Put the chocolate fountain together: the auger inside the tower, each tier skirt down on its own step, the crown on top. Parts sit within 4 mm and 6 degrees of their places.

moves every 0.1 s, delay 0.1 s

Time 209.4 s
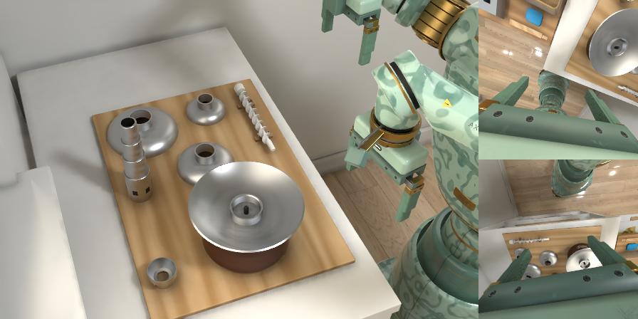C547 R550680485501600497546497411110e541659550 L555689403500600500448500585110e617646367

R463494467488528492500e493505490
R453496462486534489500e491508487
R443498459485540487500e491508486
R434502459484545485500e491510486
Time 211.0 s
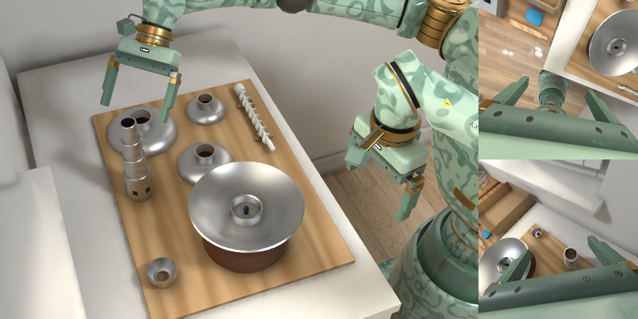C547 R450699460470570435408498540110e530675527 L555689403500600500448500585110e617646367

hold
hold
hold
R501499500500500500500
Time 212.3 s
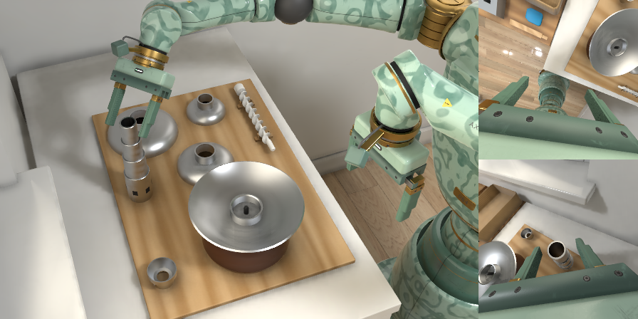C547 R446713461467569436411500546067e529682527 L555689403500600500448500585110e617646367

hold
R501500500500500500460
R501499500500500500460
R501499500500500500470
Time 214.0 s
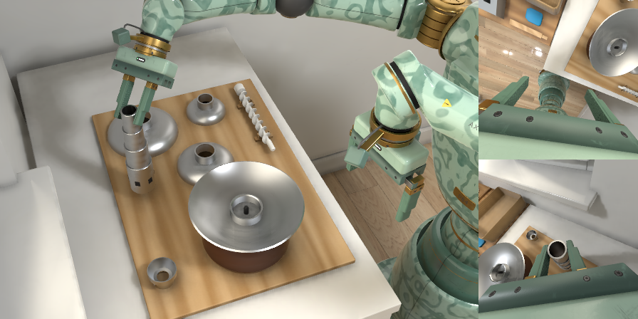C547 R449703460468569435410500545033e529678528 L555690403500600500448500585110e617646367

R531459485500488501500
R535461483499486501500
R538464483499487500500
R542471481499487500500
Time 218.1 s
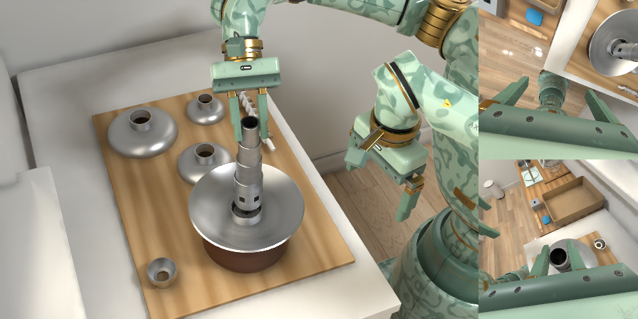C547 R506686429509569428401500487032e531670530 L555689403500600500448500585110e617646367

R498500496496500501500
R499505496
R501510499499500500500
R501513501
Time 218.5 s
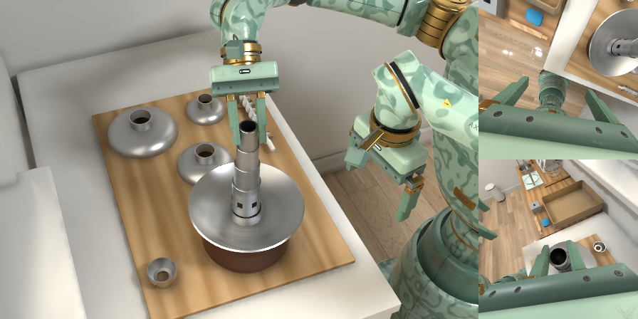C547 R505687427509567426401499487032e531672530 L555689403500600500448500585110e617646367

R500514501
R500509500
hold
hold
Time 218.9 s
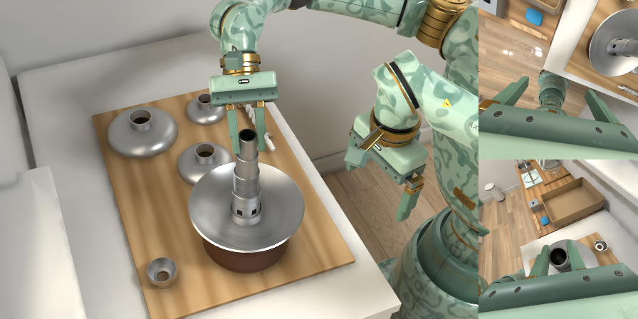C547 R505692427509566426401499487032e530675531 L555689403500600500448500585110e617646367

hold
hold
R501500501
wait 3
R501501500500500500525
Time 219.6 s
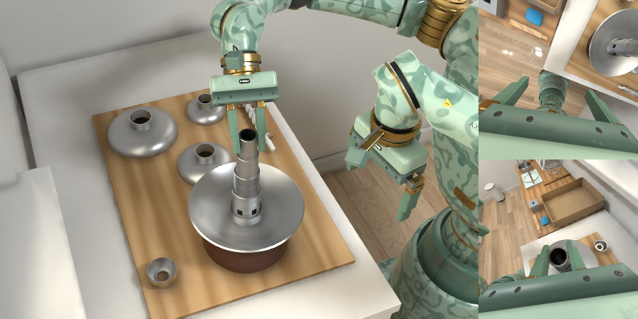C547 R505692427509566426401499487032e530675531 L555689403500600500448500585110e617646367

hold
hold
R500499500
hold
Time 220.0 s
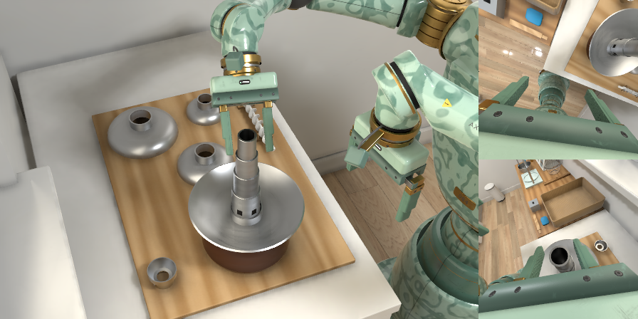C547 R505693427509566426401499487057e530675531 L555690403500600500448500585110e617646367

hold
hold
R502488497
R503476494501500500500
R504471497503500500500
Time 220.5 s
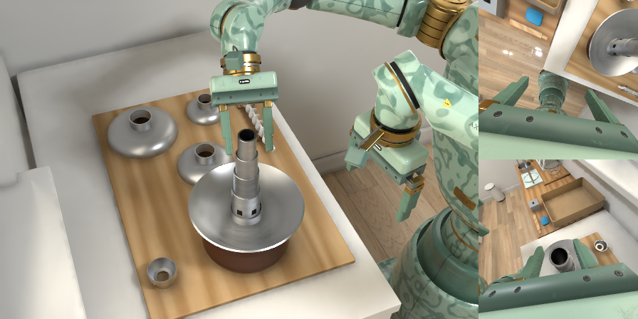C547 R505691427509566426401499487057e530674530 L555690403500600500448500585110e617646367

R504473506505499501479
R504480521508498502500
R503488535511497503500
R504499547515496504500
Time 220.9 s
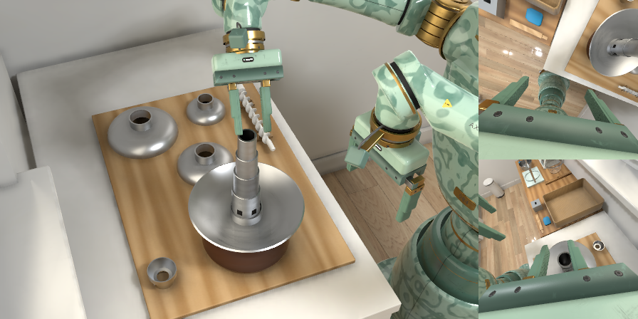C547 R506680429509572431401499486036e531666528 L555690403500600500448500585110e617646367

R505510554518496505500
R506519556519496505500
R507526555520496504500
R508532551520496504500
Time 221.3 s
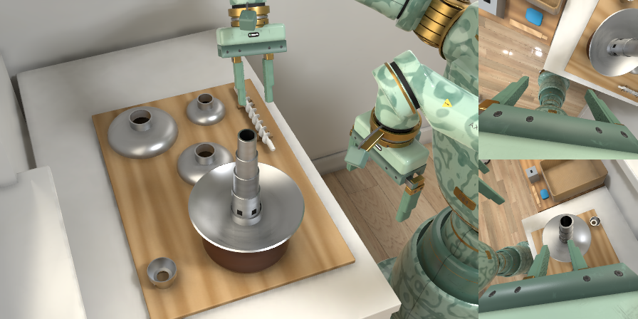C547 R508683450507586449402496480036e535662538 L555689403500600500448500585110e617646367

R509537547520496504500
R510542542520496504500
R511546538520496504500
R512549534520496504500e503504508
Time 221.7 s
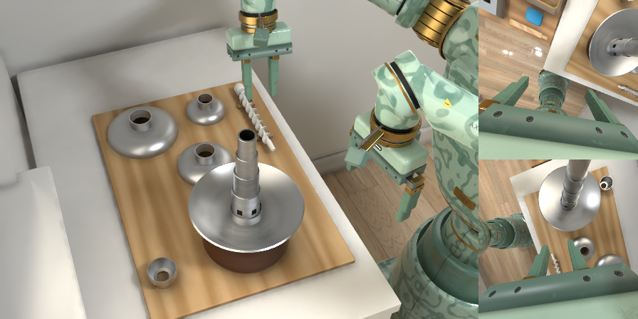C547 R511698470504597475403497474036e538663547 L555689403500600500448500585110e617646367

R511551529520496505500
R511552525518496504500
R511553522514497503500
R510553522509498502500
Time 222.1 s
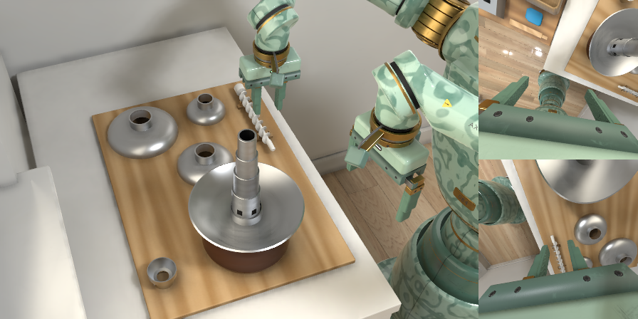C547 R516719483498600502405499468036e539666550 L555689403500600500448500585110e617646367

R509550520
R507541517501500500500
R505529513
R503515507
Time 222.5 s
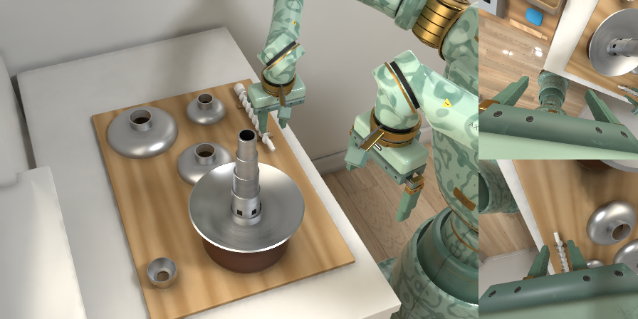C547 R520740491497599510406500466036e539674554 L555689403500600500448500585110e617646367

hold
hold
hold
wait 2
R501512498
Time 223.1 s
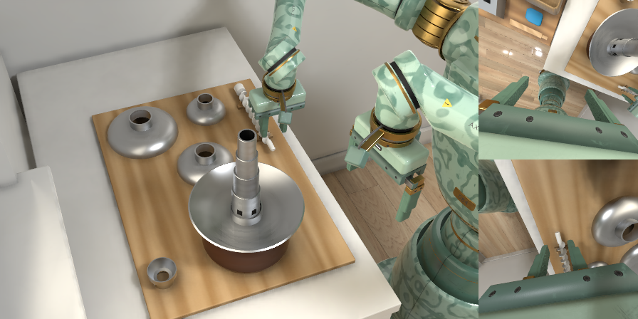C547 R520744493497599510406500466036e540676556 L555689403500600500448500585110e617646367

R501525496
R501531497
R500528499
R500521501500501501500
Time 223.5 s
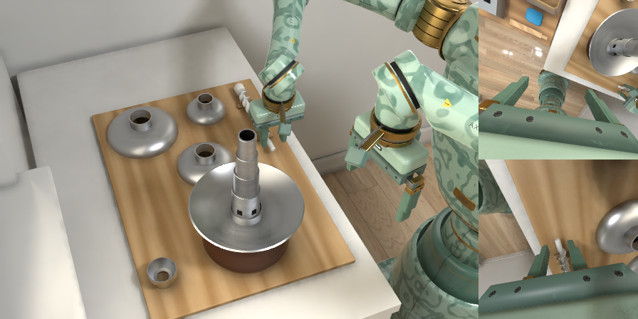C547 R521752491497599510406501466036e538679554 L555690403500600500448500585110e617646367

R500514501
R501507501
hold
hold
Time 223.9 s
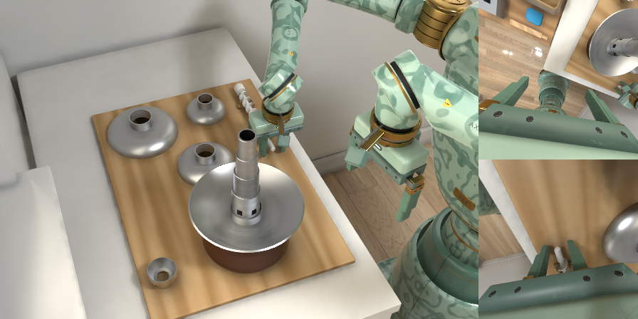C547 R521759492496599510406500467036e538682553 L555689403500600500448500585110e617646367

hold
R500500500500500500464
hold
hold
hold
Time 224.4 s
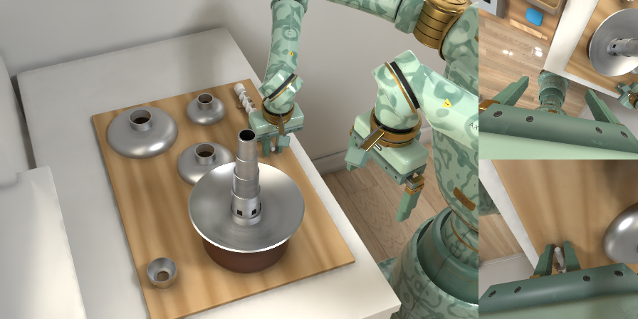C547 R521759492496599510406500467011e538682553 L555689403500600500448500585110e617646367

hold
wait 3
R500483498498500499500
R500467496496500499500e505486507
R500458493494500499500
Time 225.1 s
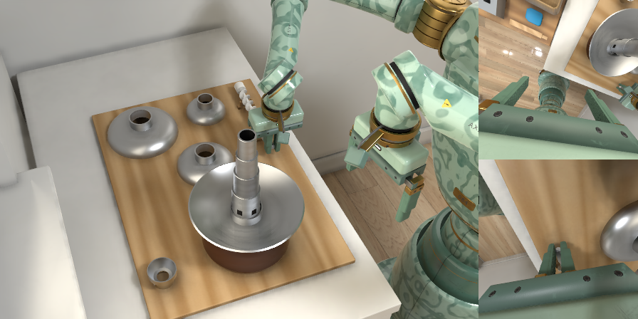C547 R520755491497600508406500467011e538681553 L555690403500600500448500585110e617646367

R501456490493500498500
R500452486491501497500
R499448482489501497500
R500446479488501497500
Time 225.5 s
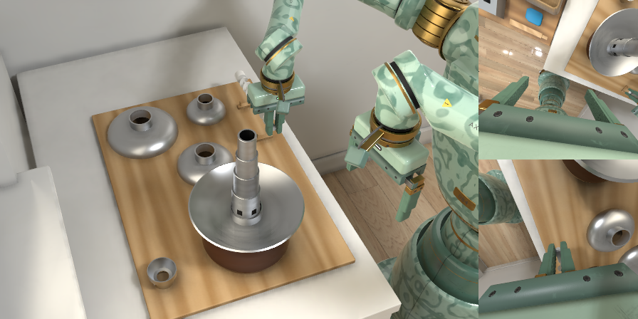C547 R520736486500600497405499468011e540675557 L555690403500600500448500585110e617646367

R500446476487501497500
R500448473486501497500
R500449471486501496500
R501448470485502496500
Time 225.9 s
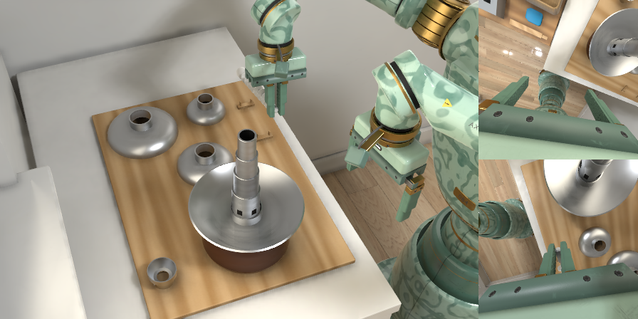C547 R520714476504597478405497470011e541670556 L555689403500600500448500585110e617646367

R501448470484502497500e498486490
R501448471484501497500
R501447472483501496500
R501446474483502496500
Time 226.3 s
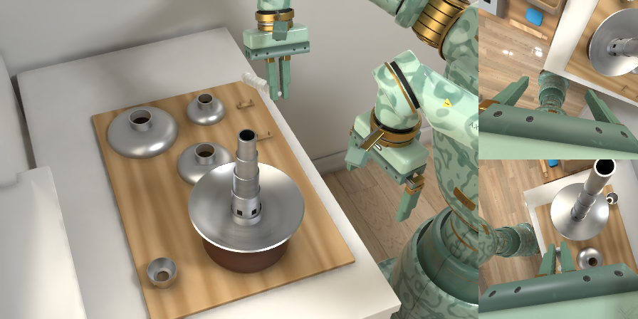C547 R520692463508590457404496473011e540665552 L555689403500600500448500585110e617646367

R501445477483502496500
R500444480482502496500
R498443481482502496500
R496443483482502496500
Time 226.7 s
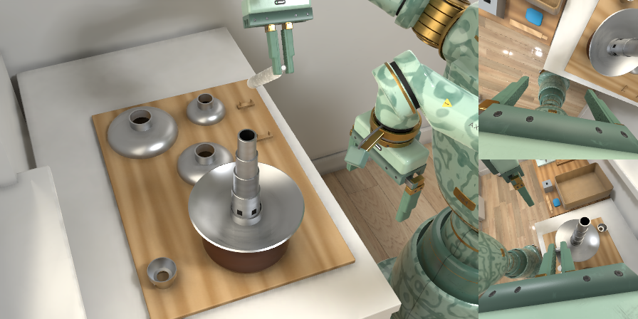C547 R520669454512575435403495477011e539662548 L555689403500600500448500585110e617646367

R494443484481502496500e499490490
R492446484481502496500
R490449484481502496500
R488455484481502495500
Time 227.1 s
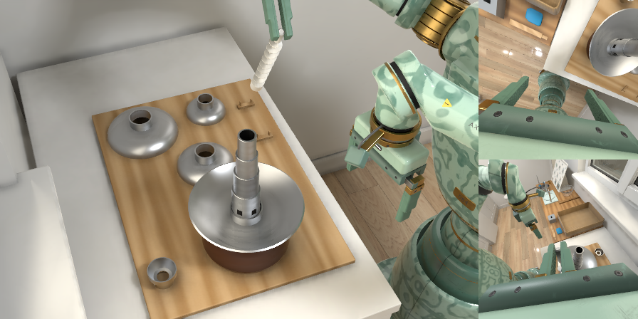C547 R517646447514555418402496480011e538658543 L555689403500600500448500585110e617646367

R486460484480502495500
R484467483480502496500
R484472483481502496500
R484479483482503495500
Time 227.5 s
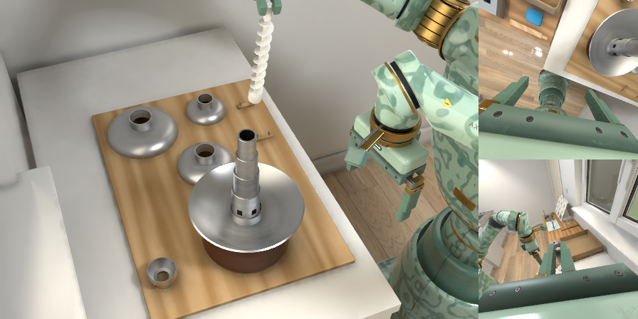C547 R511630440515530406401497484011e536659537 L555689403500600500448500585110e617646367

R485487484483503496500
R487497488486502497500
R491504492491501498500
R496505496
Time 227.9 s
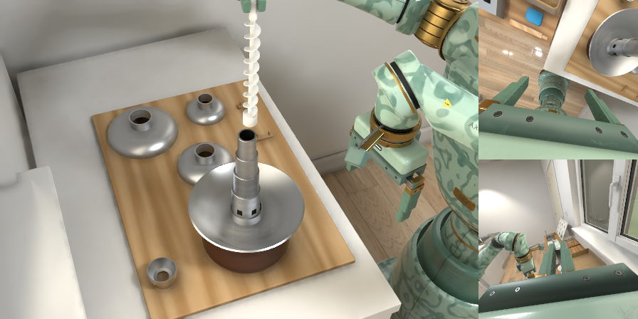C547 R505625434513508401401499487011e533665533 L555690403500600500448500585110e617646367

R500502499
hold
hold
R501500500499500500500
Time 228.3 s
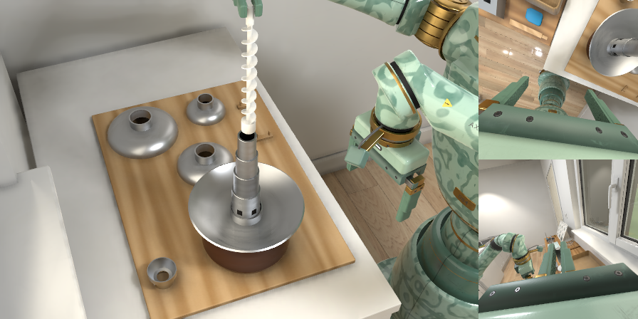C547 R504626433513506401401499487011e532667533 L555689403500600500448500585110e617646367

hold
hold
hold
R500501500
R499503500
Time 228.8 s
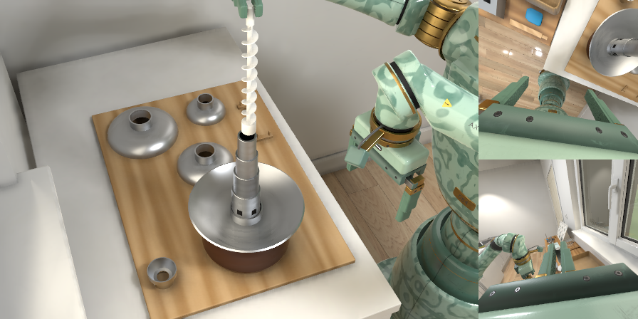C547 R505626433513505401401499487011e532667533 L555689403500600500448500585110e617646367

R499506500
R500507500
R500507500
R501507500
